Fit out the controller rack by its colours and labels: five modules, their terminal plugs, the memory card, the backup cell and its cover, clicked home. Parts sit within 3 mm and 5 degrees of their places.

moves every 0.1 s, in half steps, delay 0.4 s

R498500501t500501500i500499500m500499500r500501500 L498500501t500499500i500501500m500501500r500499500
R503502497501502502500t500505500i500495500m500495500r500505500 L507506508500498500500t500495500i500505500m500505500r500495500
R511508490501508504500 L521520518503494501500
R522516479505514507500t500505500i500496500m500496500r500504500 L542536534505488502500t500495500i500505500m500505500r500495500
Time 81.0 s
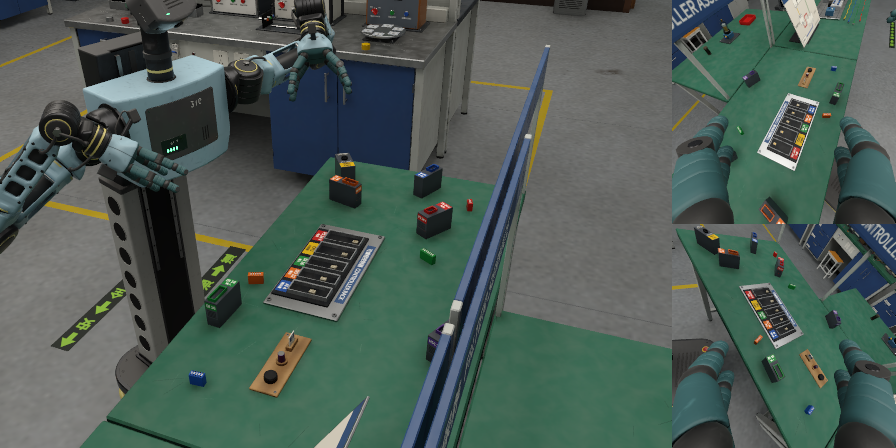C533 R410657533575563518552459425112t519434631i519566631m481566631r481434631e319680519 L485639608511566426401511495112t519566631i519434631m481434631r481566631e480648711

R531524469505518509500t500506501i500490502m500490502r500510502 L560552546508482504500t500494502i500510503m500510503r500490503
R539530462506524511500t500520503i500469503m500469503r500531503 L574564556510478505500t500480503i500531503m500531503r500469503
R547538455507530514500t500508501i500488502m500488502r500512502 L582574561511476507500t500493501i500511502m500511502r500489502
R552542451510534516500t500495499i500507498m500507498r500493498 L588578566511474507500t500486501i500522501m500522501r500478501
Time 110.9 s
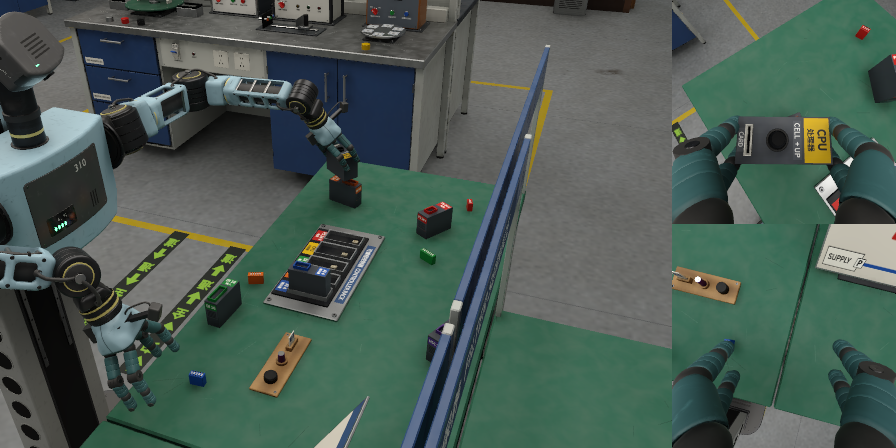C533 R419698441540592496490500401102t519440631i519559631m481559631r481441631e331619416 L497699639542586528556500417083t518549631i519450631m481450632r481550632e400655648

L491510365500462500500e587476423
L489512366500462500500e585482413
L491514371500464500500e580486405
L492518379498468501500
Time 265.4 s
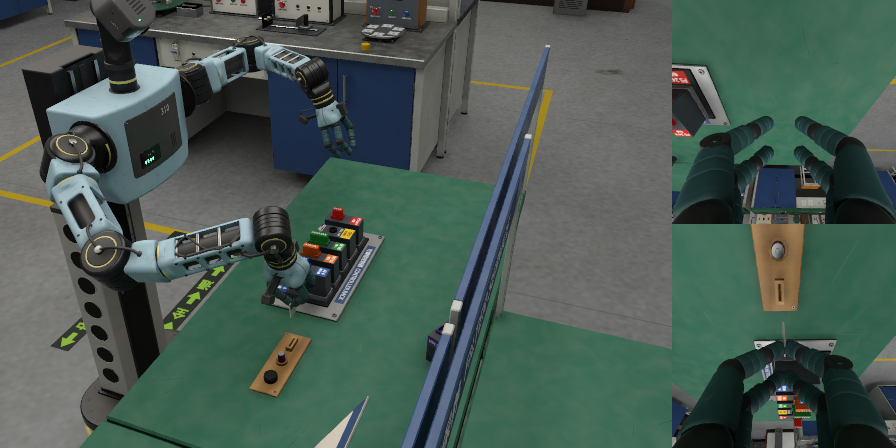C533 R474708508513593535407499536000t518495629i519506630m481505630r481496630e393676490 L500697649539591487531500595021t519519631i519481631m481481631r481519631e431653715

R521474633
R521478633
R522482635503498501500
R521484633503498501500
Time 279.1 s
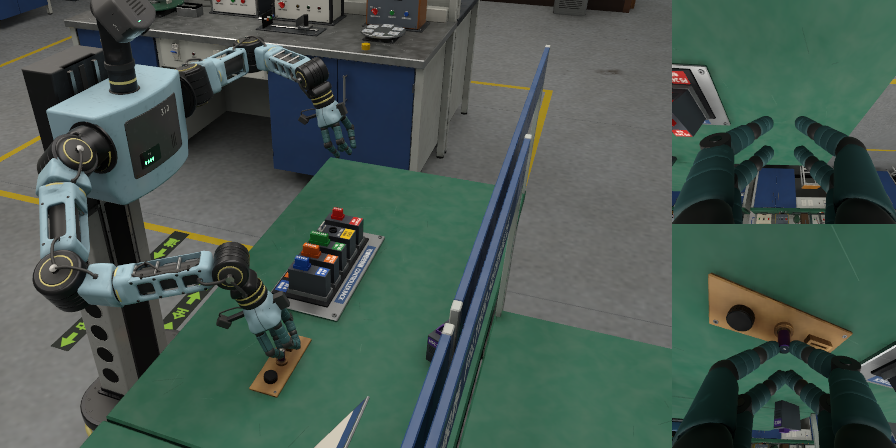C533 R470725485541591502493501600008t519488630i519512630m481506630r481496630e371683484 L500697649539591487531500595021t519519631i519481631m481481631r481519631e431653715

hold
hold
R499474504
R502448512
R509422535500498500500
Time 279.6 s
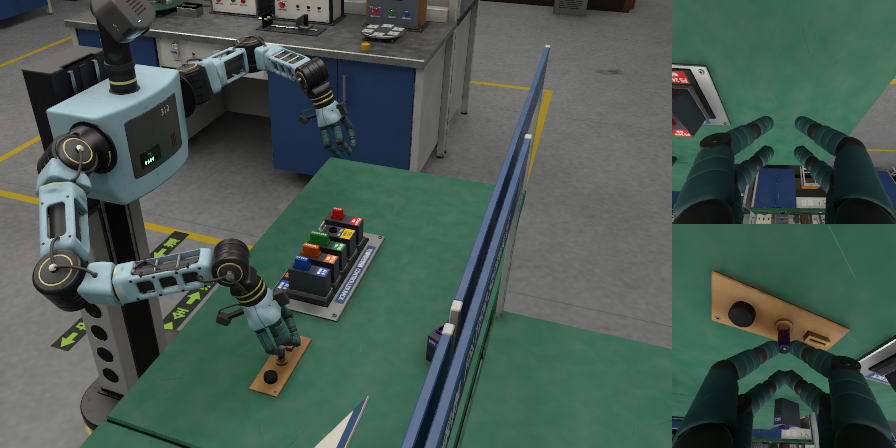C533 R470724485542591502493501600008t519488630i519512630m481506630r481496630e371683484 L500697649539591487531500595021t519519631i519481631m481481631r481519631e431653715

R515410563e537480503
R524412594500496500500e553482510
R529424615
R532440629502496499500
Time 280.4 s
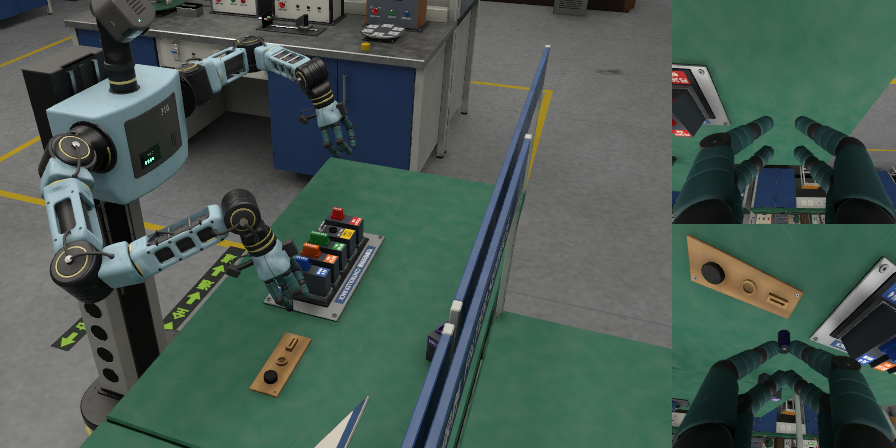C533 R475705503541591503491501600008t519488630i519512630m481506630r481496630e380679485 L500697649539591487531500595021t519519631i519481631m481481631r481519631e431653715

R535478643502496499500
R536480644502496499500
R535482643502494499500
R534488639
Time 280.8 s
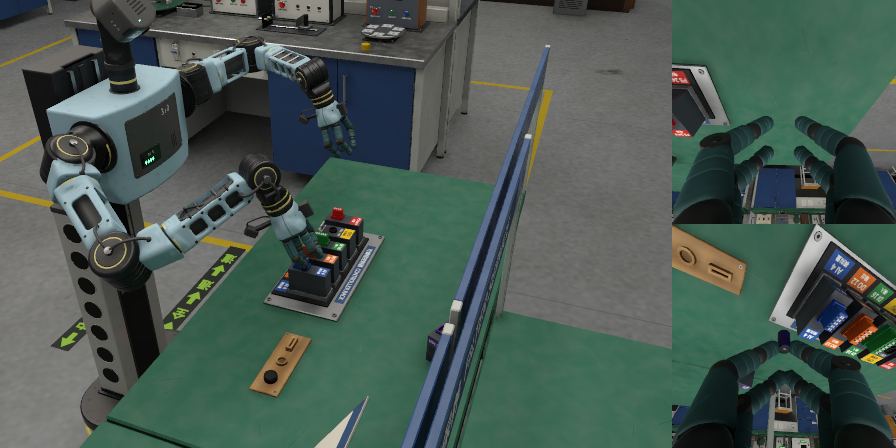C533 R482698527541591505489500599008t519488630i519512630m481506630r481496630e394679492 L500697649539591487531500595021t519519631i519481631m481481631r481519631e431653715

R532496633502496499500
R528510617502496499500
R522524601
R516540573
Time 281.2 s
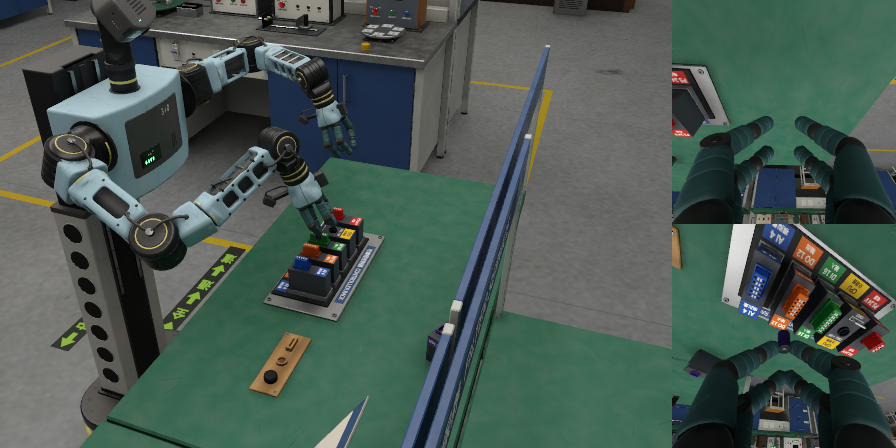C533 R489695552541591506486500599008t519488630i519512630m481506630r481496630e409677506 L500698649539591487531500595021t519519631i519481631m481481631r481519631e431653715

R511548547501498497500
R505548524
R501540508
R499524503
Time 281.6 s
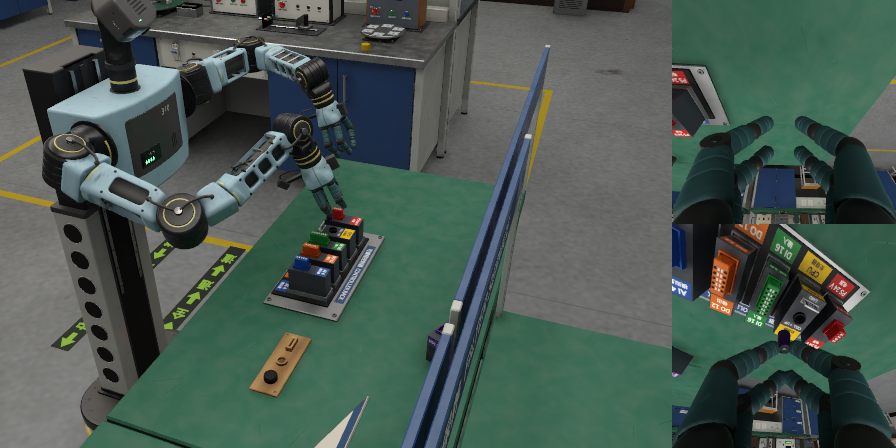C533 R494697573540591507484499599008t519488630i519512630m481506630r481496630e418675520 L500698649539591487531500595021t519519631i519481631m481481631r481519631e431653715

R497512499
hold
hold
hold
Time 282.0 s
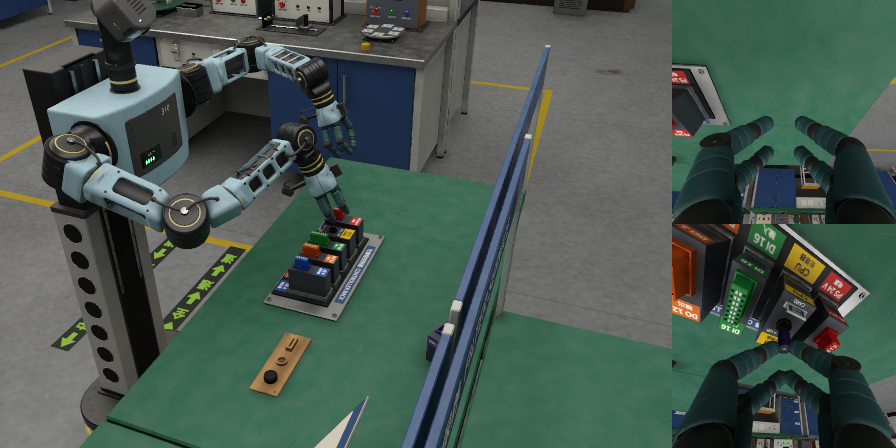C533 R496705577541591507484499599008t519488630i519512630m481506630r481496630e418677524 L500697649539591487531500595021t519519631i519481631m481481631r481519631e431653715

hold
hold
hold
hold
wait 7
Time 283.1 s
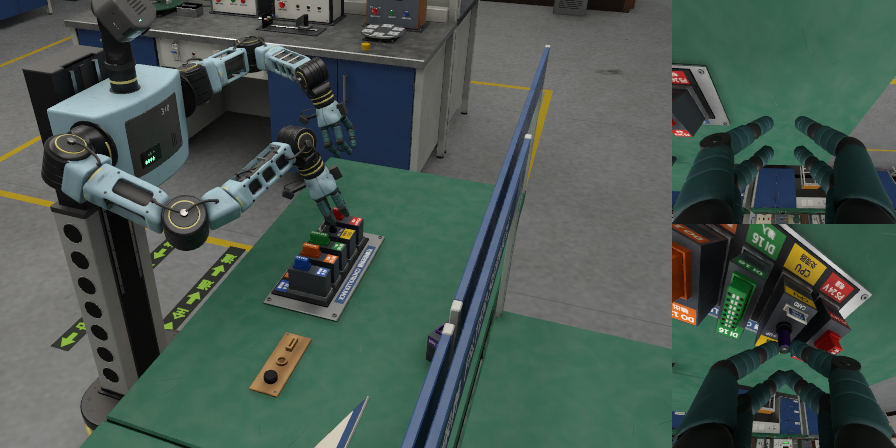C533 R496706577541591508484499599008t519488630i519512630m481506630r481496630e418678524 L500698649539591487531500595021t519519631i519481631m481481631r481519631e431653715

R497502499503500501500
R499506498
R499506498
R497506499
R497506499
R497506499
R497506499
R497506499
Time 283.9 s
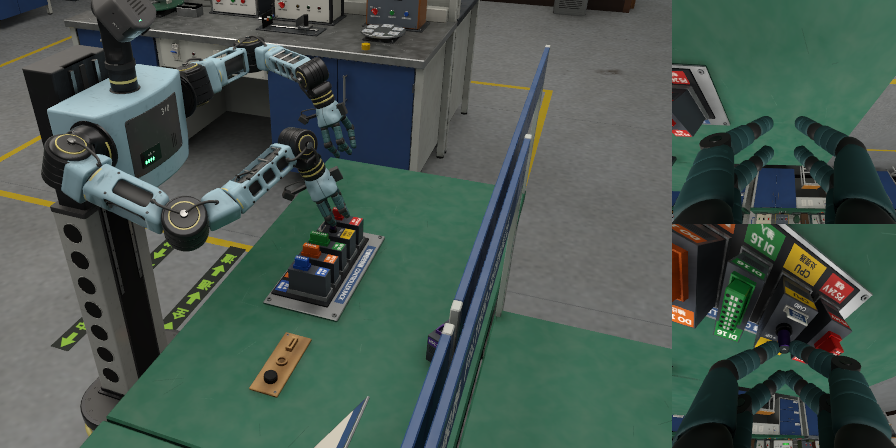C533 R496707577541591509484498599008t519488630i519512630m481506630r481496630e418679524 L500698649539591487531500595021t519519631i519481631m481481631r481519631e431653715

hold
R497502497
hold
hold
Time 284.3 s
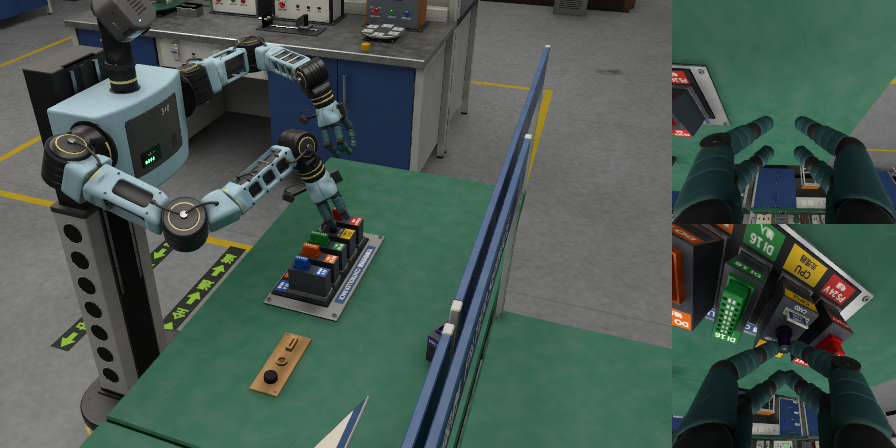C533 R496709577541591509484498599008t519488630i519512630m481506630r481496630e417679524 L500698649539591487531500595021t519519631i519481631m481481631r481519631e431653715

hold
R497502499
R497506499
R497510499
R497510499499500498500
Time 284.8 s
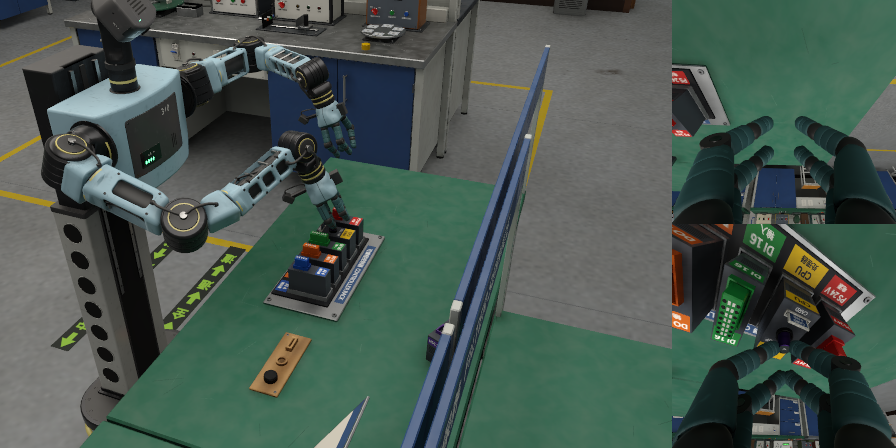C533 R496709577541591509484498599008t519488630i519512630m481506630r481496630e417680524 L500698649539591487531500595021t519519631i519481631m481481631r481519631e431653715

R497508499t500516493i500473485
R497506499
hold
hold
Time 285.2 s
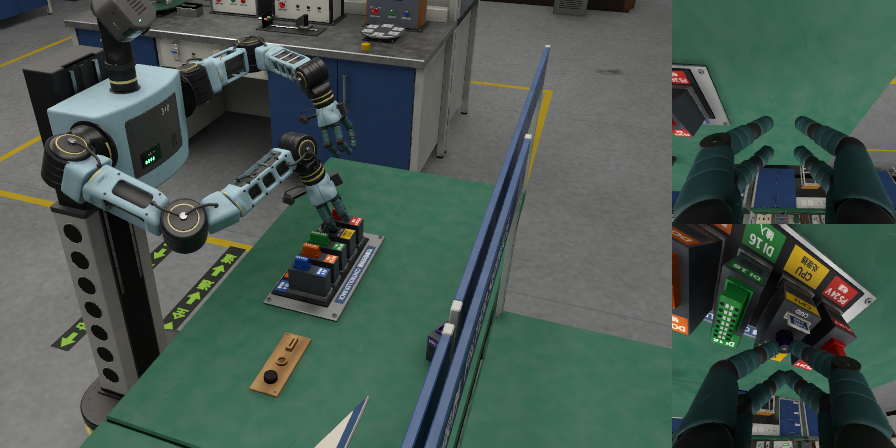C533 R496710577541591509484498599008t519489630i519512630m481506630r481496630e417680524 L500698649539591487531500595021t519519631i519481631m481481631r481519631e431653715

hold
hold
hold
Rt500508497i500486494m500487493r500513493
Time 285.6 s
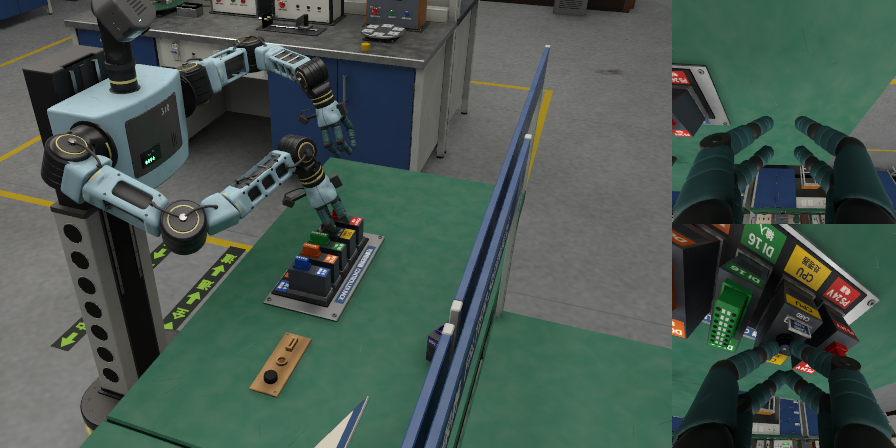C533 R496712577541591508484498599008t519488630i519512630m481506630r481496630e417681524 L500698649539591487531500595021t519519631i519481631m481481631r481519631e431653715

Rt500499500i500499500m500499500r500499500
Rt500498500i500502500m500502500r500498500
Rt500496500i500504500m500504500r500496500
Rt500494500i500506500m500509500r500489500
Rt500494500i500506500m500509500r500489500
Rt500498500i500502500
Rr500495500
Rm500502500
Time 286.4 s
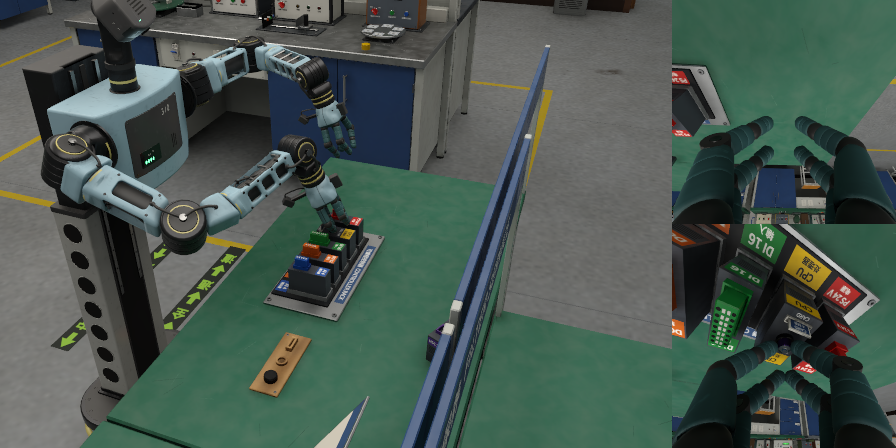C533 R496712577541591508484498599013t519486630i519515631m481509631r481493630e417681524 L500698649539591487531500595021t519519631i519481631m481481631r481519631e431653715

Rt500500501
hold
hold
R497476497502502499500
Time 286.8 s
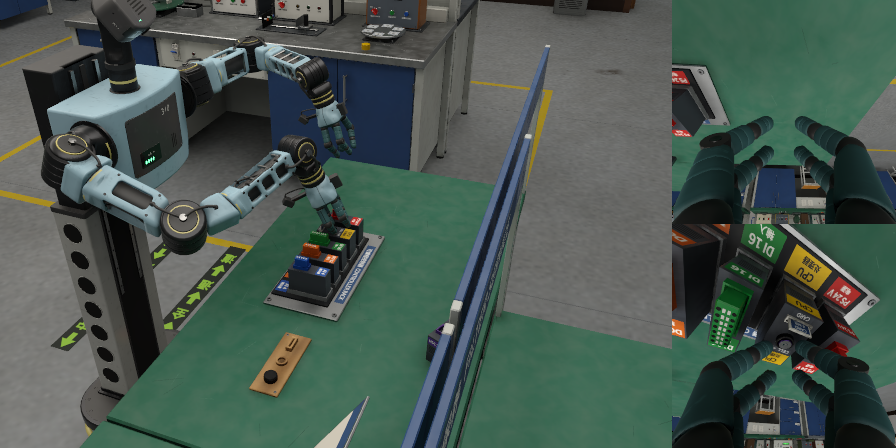C533 R496712577541591508484498599021t519482630i519519631m481517631r481483631e417681524 L500698649539591487531500595021t519519631i519481631m481481631r481519631e431653715

R495452493503506501500t500494500i500506501m500507501r500493501
R490434478507518502500t500492500i500508501m500509501r500491501
R486434462513532502500i500508500m500508500
R482446445518550504500t500496500r500495500
R480464435523562504500
R478480427525568504500m500501500
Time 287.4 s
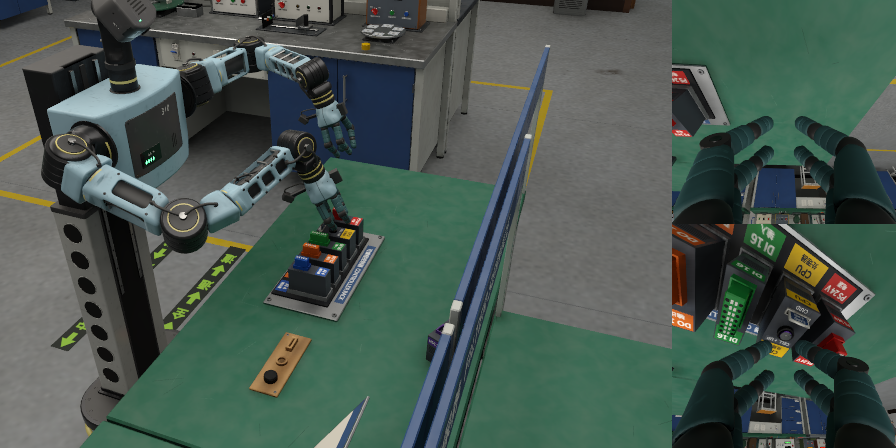C533 R496707576541591508486497599026t519479631i519521631m481521631r481479631e417680524 L500698649539591487531500595021t519519631i519481631m481481631r481519631e431653715

R477492425527570503500
R476500424527570503500
R477502425527570503500
R477504425527570503500
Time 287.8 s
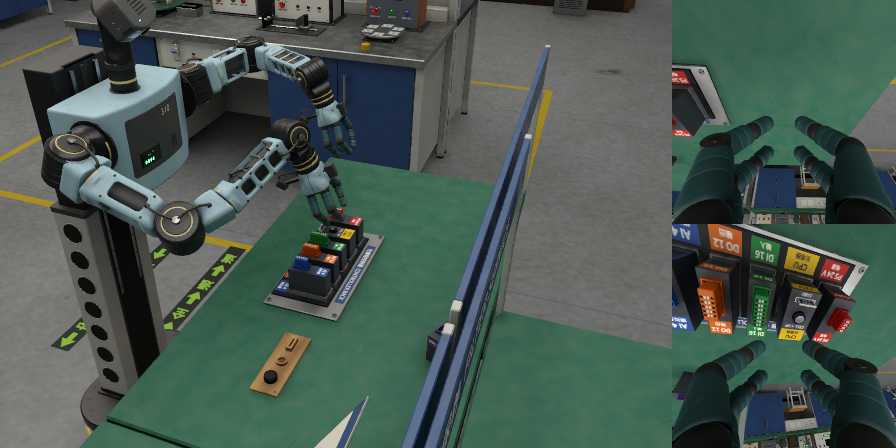C533 R493698567542591507516486598038t519473631i519527631m481527631r481473631e416679520 L500698649539591487531500595021t519519631i519481631m481481631r481519631e431653715

R477504425526570501500
R477506425526570501500
R477504425526570501500
R477504425526570501500
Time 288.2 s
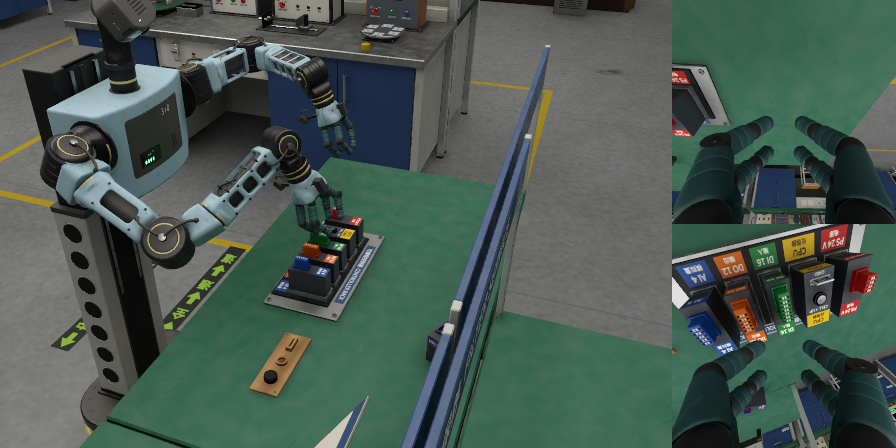C533 R489698554543590504554471579038t519473631i519527631m481527631r481473631e411683514 L500697649539591487531500595021t519519631i519481631m481481631r481519631e431653715

R477504425525570499500
R477506425525570499500
R477506425525570499500
R476504424526570497500
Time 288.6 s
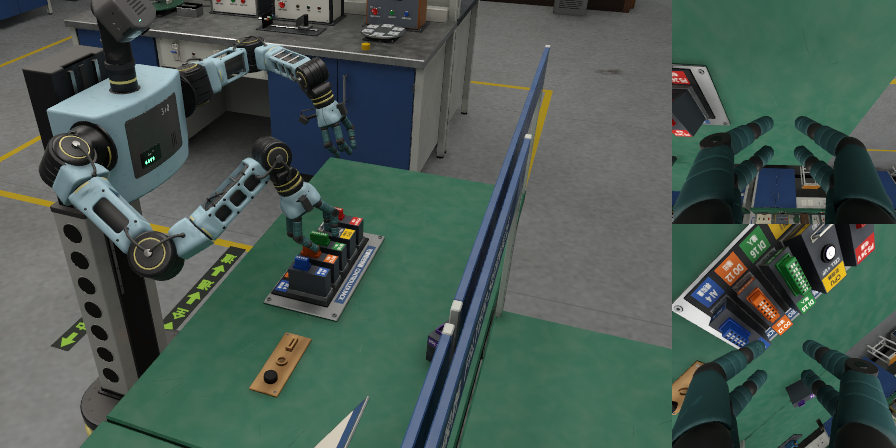C533 R485699541543590500581462544038t519473631i519527631m481527631r481473631e405688510 L500698649539591487531500595021t519519631i519481631m481481631r481519631e431653715

R476504424526570497500
R476504424526572497500
R477506425526572497500
R478506427525570497500e478512491
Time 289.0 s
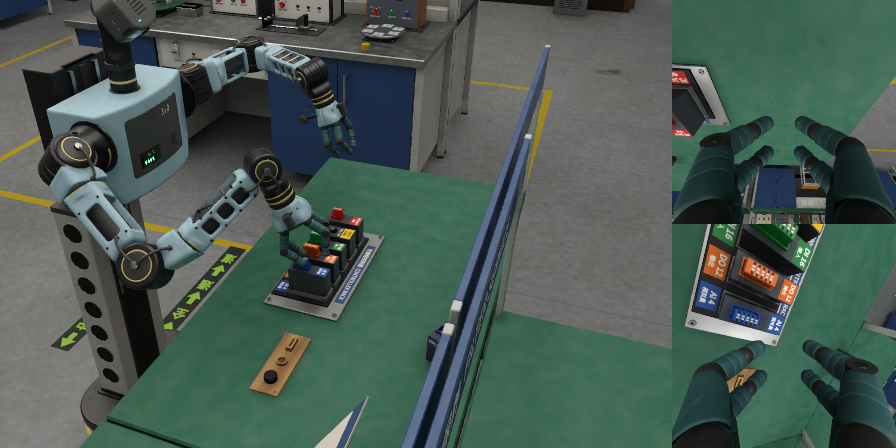C533 R482700528543590497590457501038t519473631i519527631m481527631r481473631e400692507 L500698649539591487531500595021t519519631i519481631m481481631r481519631e431653715

R478504427524570495500
R477504425526570495500
R476504424525570493500
R476506424525570493500
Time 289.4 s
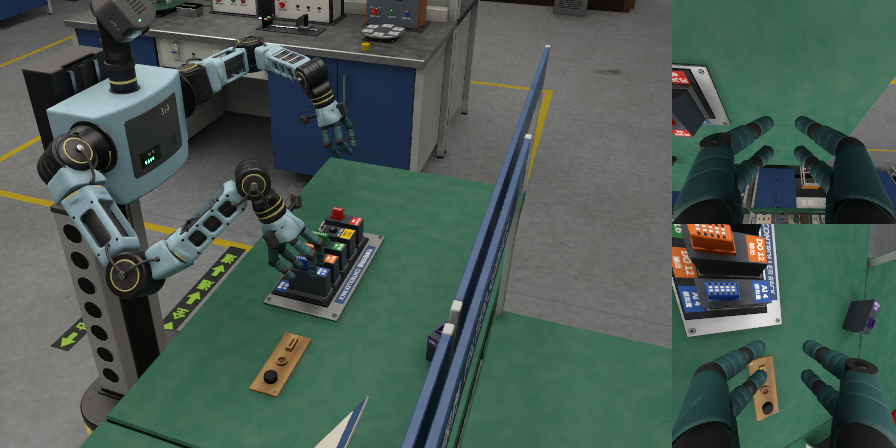C533 R478701515543590493580459456038t519473631i519527631m481527631r481473631e395696506 L500697649539591487531500595021t519519631i519481631m481481631r481519631e431653715

R477506425525570493500
R477508425525570493500
R477512425524570491500
R477518425524570491500
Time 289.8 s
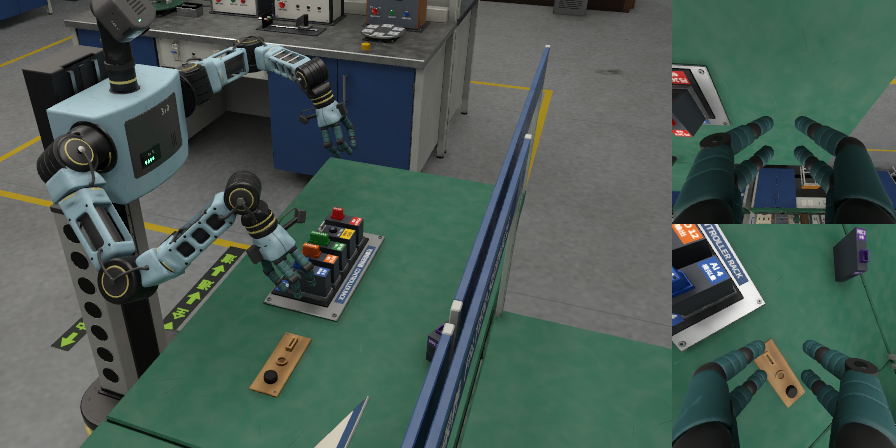C533 R474702502542590490553467422038t519473631i519527631m481527631r481473631e391698505 L500697649539591487531500595021t519519631i519481631m481481631r481519631e431653715

R478524429524570491500
R479532431523566492500
R480540435521562492500
R482550445516554492500
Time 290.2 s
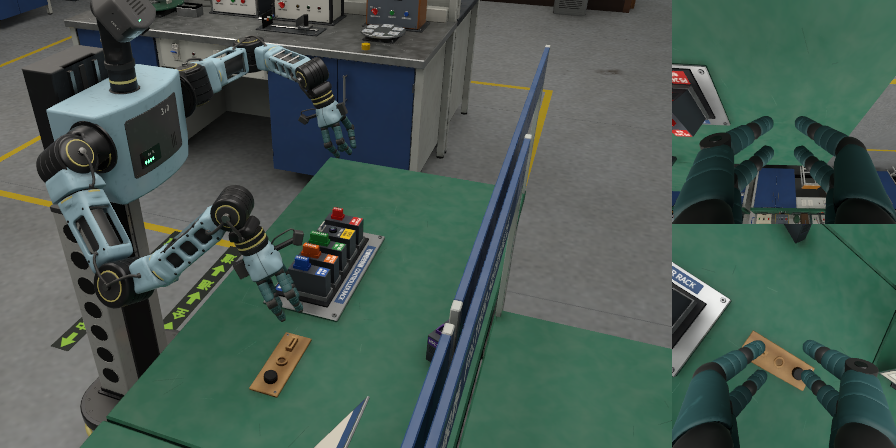C533 R471703489541590487514479403038t519473631i519527631m481527631r481473631e389701505 L500697649539591487531500595021t519519631i519481631m481481631r481519631e431653715

R486556456514544493500
R489560470509530495500
R492558479505518496500
R494550489
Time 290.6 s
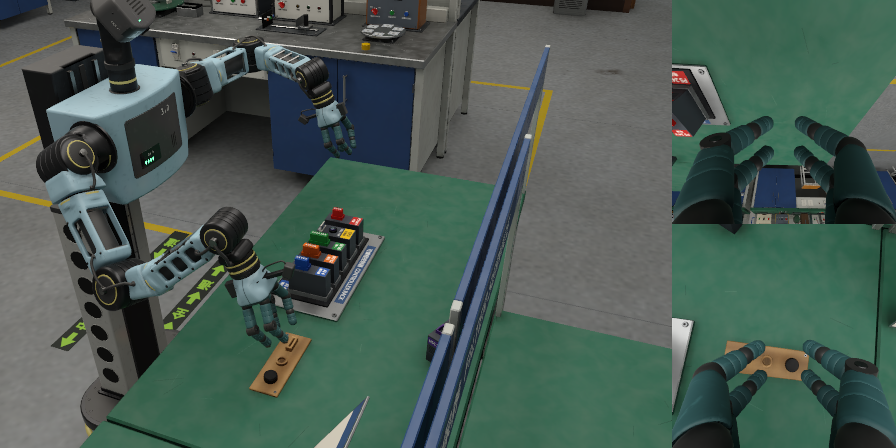C533 R467709477540590484474494404038t519473631i519527631m481527631r481473631e387703507 L500697649539591487531500595021t519519631i519481631m481481631r481519631e431653715

R496538495500504500500
R497522499
R498512501
hold
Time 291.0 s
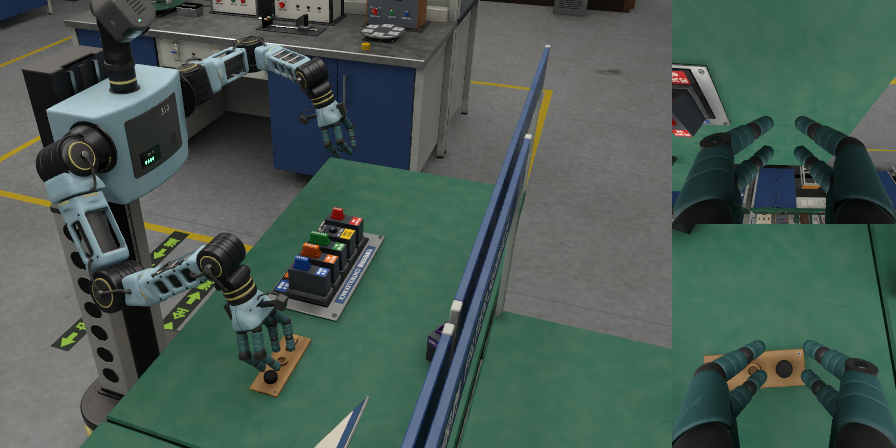C533 R466720472540590482458500409038t519473631i519527631m481527631r481473631e384707510 L500697649539591487531500595021t519519631i519481631m481481631r481519631e431653715

hold
hold
hold
hold
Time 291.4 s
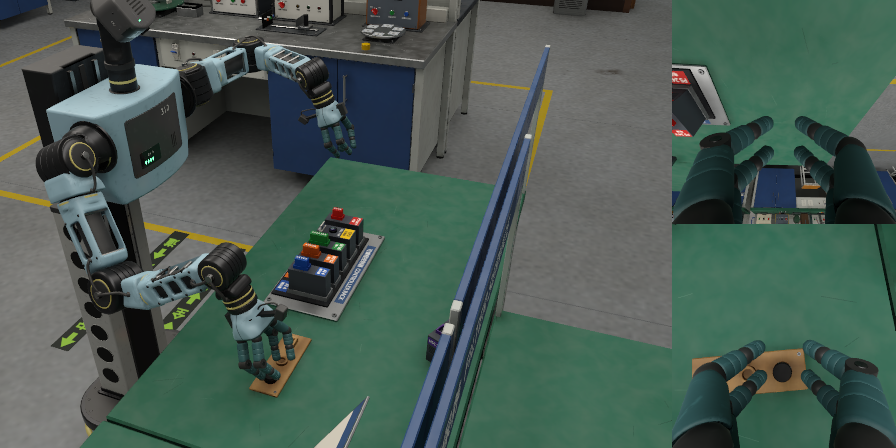C533 R466724471539590481456500410038t519473631i519527631m481527631r481473631e382708511 L500697649539591487531500595021t519519631i519481631m481481631r481519631e431653715

hold
R498510501
R499520503
R499526503
R501524502
R498522501
R498516501
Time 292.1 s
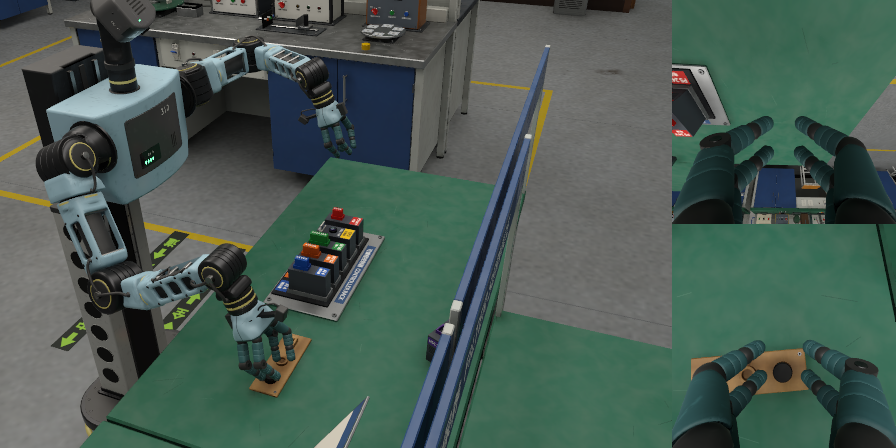C533 R465725471539590481457500410038t519473631i519527631m481527631r481473631e382709511 L500697649539591487531500595021t519519631i519481631m481481631r481519631e431653715

R497510499
hold
hold
Rt500505500i500494500m500495500r500505500
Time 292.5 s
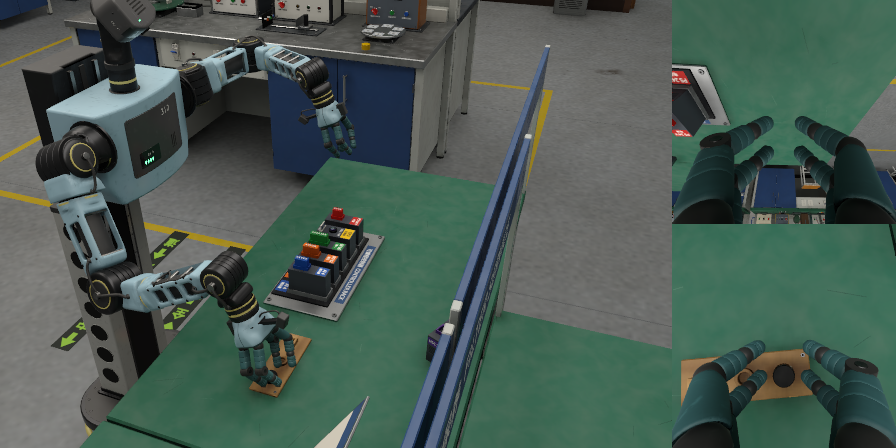C533 R466729472539590481457500410038t519473631i519527631m481527631r481473631e381710512 L500697649539591487531500595021t519519631i519481631m481481631r481519631e431653715

Ri500490500
Rt500506500i500495500m500495500r500505500
Rt500506500i500495500m500495500r500505500
Ri500497500m500495500r500505500
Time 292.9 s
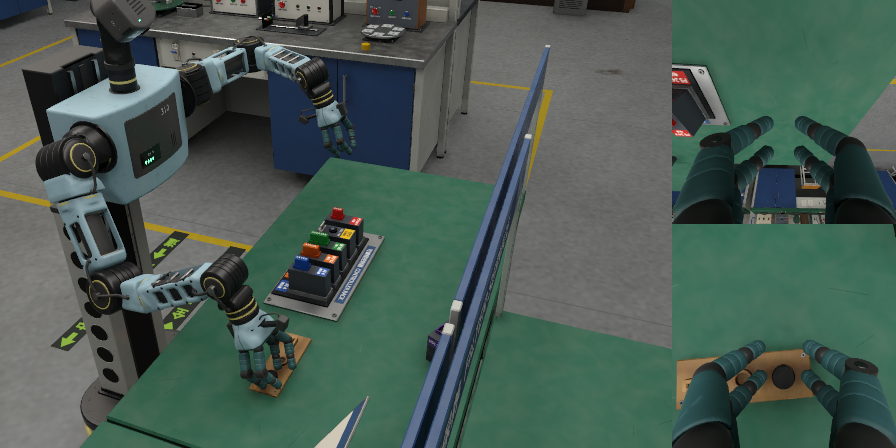C533 R466730472539590481457500410038t519473631i519527631m481527631r481473631e380710512 L500697649539591487531500595021t519519631i519481631m481481631r481519631e431653715

Rt500504499i500494499m500494499r500506499
Rt500512495i500480493m500481493r500520493
Rt500501500i500499500m500498500r500503500
Rt500498501i500504501m500498500r500502500
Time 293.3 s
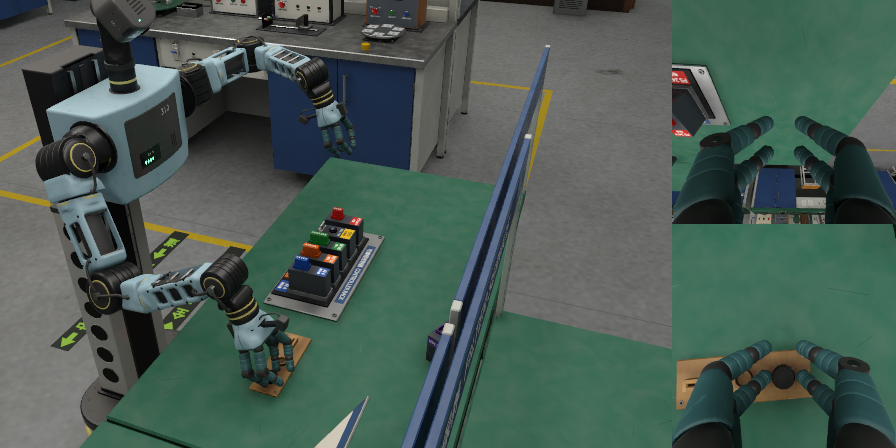C533 R466730472539590481457500410023t519481631i519520631m481521631r481479631e380710512 L500697649539591487531500595021t519519631i519481631m481481631r481519631e431653715

hold
Rt500497501r500503499
R498496501i500502501m500496499
R498492501r500504499
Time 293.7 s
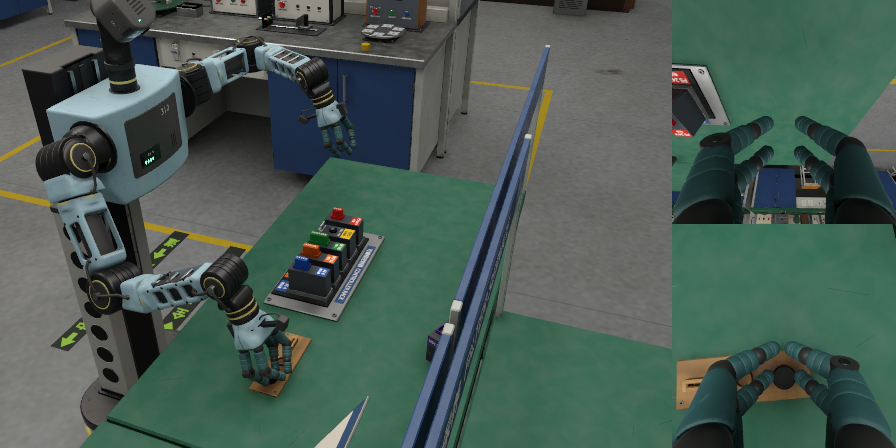C533 R466730472539590481457500410007t519487629i519510629m481519631r481481631e380710512 L500697649539591487531500595021t519519631i519481631m481481631r481519631e431653715

R498486501m500495499
R498484501r500505499
R497486499m500495499
R497490499m500494499
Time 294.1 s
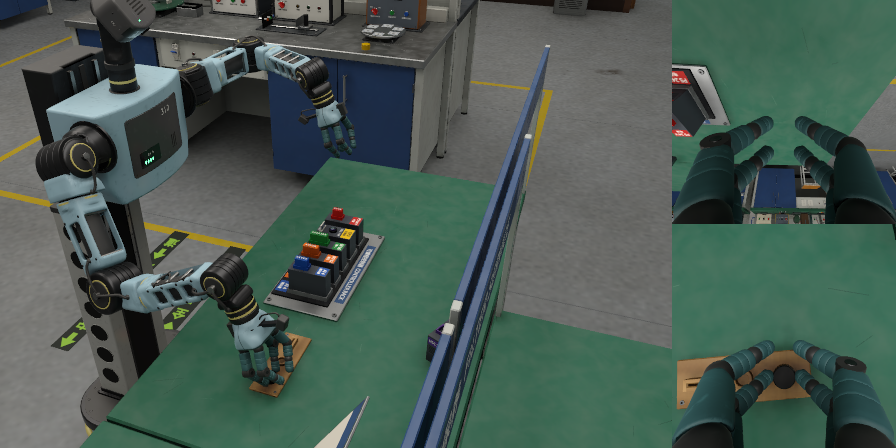C533 R466730472539590481457500410018t519483631i519517631m481520632r481481632e380710512 L500697649539591487531500595021t519519631i519481631m481481631r481519631e431653715

Rr500506498
hold
Rm500494498
Rm500493498r500506498
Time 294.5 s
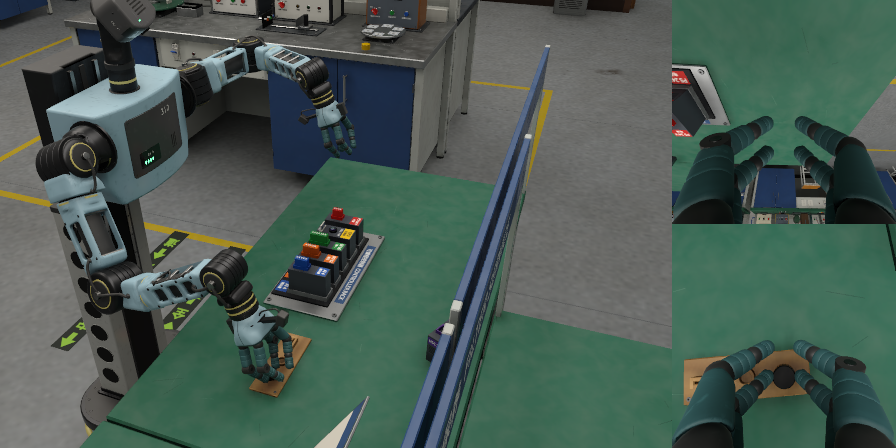C533 R466728472539590481457500410019t519483631i519518631m481519632r481481632e381710512 L500697649539591487531500595021t519519631i519481631m481481631r481519631e431653715

hold
Rr500507498
Rm500492498
Rm500492497
Rr500508498
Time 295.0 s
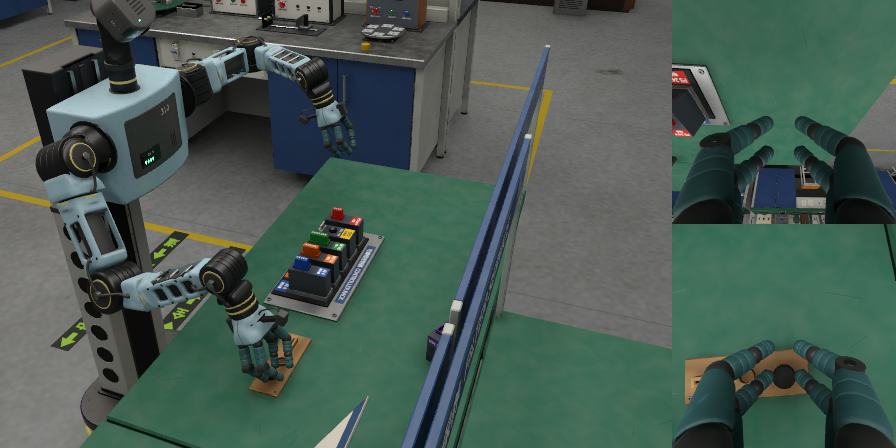C533 R466727472539590481457500410019t519483631i519518631m481519632r481481631e381709512 L500697649539591487531500595021t519519631i519481631m481481631r481519631e431653715

Rm500492497
R499488504m500492497e500496494
R502466510499498498500r500509497
R507446530499496498500m500491497
R514434555500490500500
R520436582500486500500r500510497
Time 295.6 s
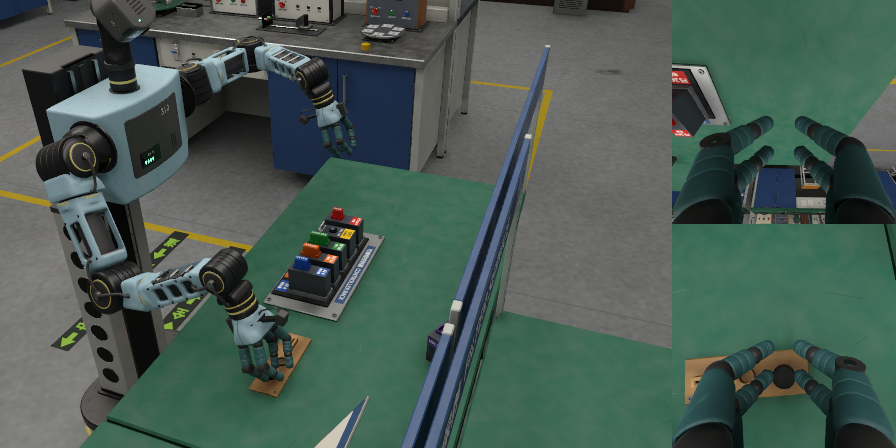C533 R466727472539590481457500410019t519483631i519518631m481519631r481481632e381709512 L500697649539591487531500595021t519519631i519481631m481481631r481519631e431653715

R526442606500482500500
R530452617500480500500
R533458624502480499500
R533462626502478499500m500490497r500511496
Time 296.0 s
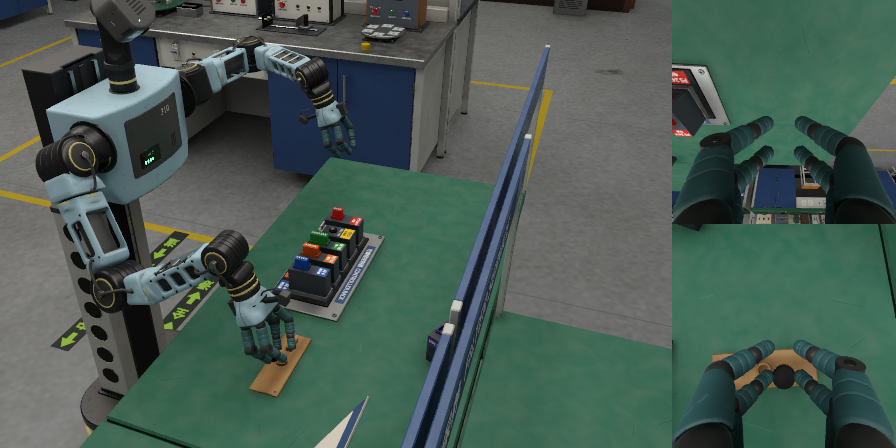C533 R468718478540590482460500408019t519483631i519518631m481519631r481481631e383708511 L500697649539591487531500595021t519519631i519481631m481481631r481519631e431653715

R534464628502478499500
R532464629501478502500e545484537
R532464629500478500500r500511496
R532464627500478500500m500489497
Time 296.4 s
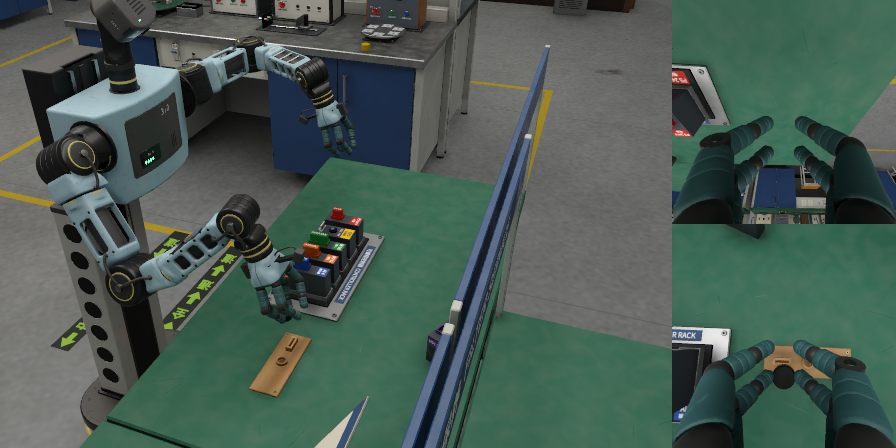C533 R473710498542590487470500404019t519483631i519518631m481519631r481481631e390707516 L500698649539591487531500595021t519519631i519481631m481481631r481519631e431653715

R533464626502478499500r500512496
R533464626502478499500
R532466629502478499500m500488496
R532470629502478499500
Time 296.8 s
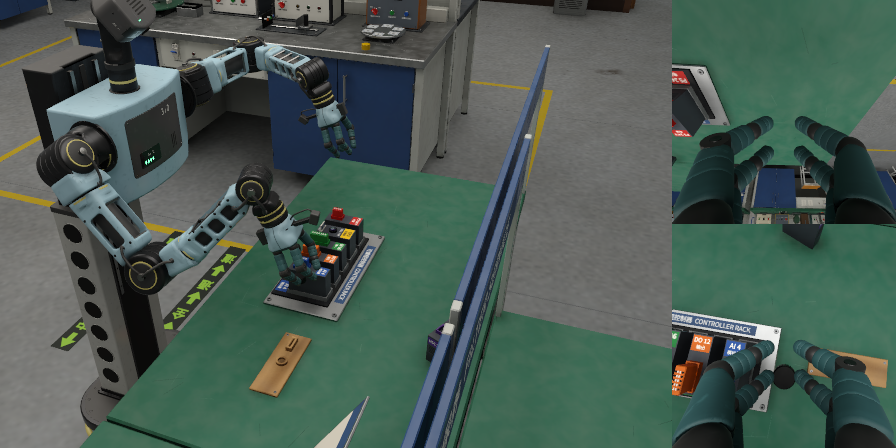C533 R480704521543590492483499401019t519483631i519518631m481519631r481481631e397705523 L500698649539591487531500595021t519519631i519481631m481481631r481519631e431653715

R532474629502478499500e539464549
R532484627502478499500e536458529
R531496621501478497500m500487495e533456509
R526512606502480499500r500512496e527460499
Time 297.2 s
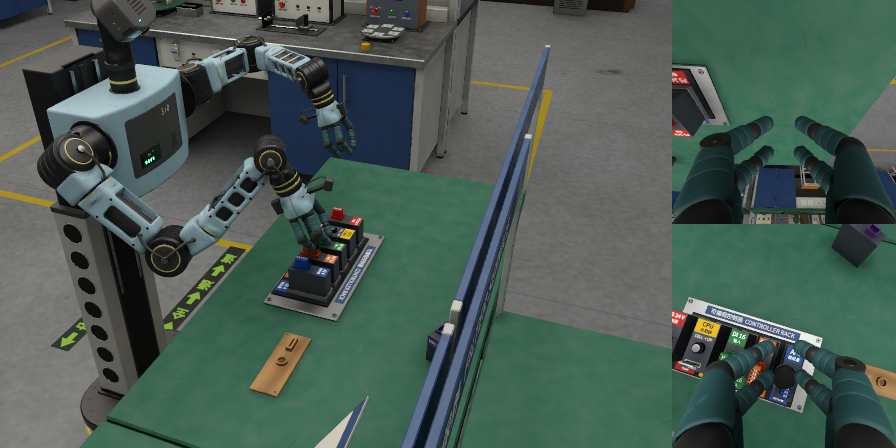C533 R486698543543590498496499400019t519483631i519518631m481519632r481482631e406701532 L500698649539591487531500595021t519519631i519481631m481481631r481519631e431653715

R521530586502484499500e518476504
R515544565502488499500r500513496e506494511
R509552541m500487495
R504550522
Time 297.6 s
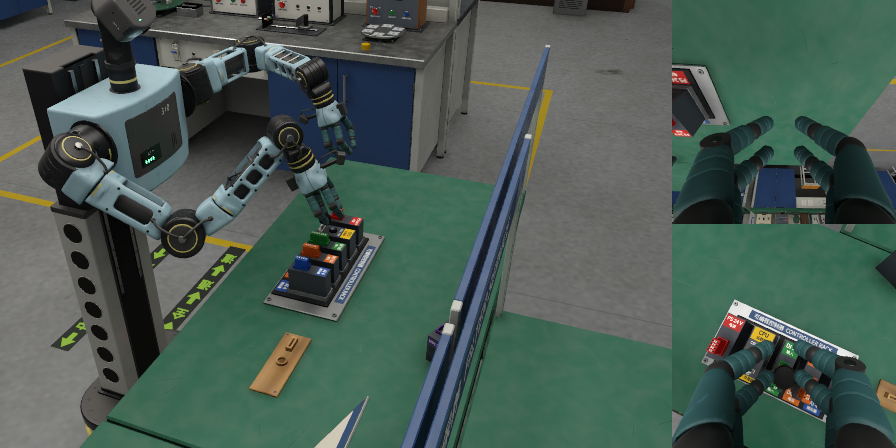C533 R492696566543590503509499400019t519483631i519517631m481519631r481482631e412694538 L500698649539591487531500595021t519519631i519481631m481481631r481519631e431653715

R501542508502498499500m500486495
R498530501r500514496
R497516499
R497506499
